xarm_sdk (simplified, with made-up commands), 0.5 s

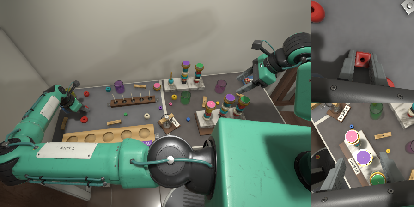R 440 15 269, 6 49 -87, 99 -13 0, 61. L 408 743 17, 31 -21 -93, -56 -83 0, 23. Base. Camera -59 250 788, 57 13 -81, 15 -99 -4
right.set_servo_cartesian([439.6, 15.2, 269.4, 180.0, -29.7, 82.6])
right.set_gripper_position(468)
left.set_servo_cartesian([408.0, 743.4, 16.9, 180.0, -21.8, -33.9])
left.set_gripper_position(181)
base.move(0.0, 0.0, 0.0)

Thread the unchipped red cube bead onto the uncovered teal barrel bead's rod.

right.set_servo_cartesian([439.6, 15.4, 269.5, 180.0, -29.7, 82.6])
left.set_servo_cartesian([410.8, 738.6, 71.2, 180.0, -21.8, -33.9])
left.set_gripper_position(80)
base.move(0.0, -0.1, 0.0)
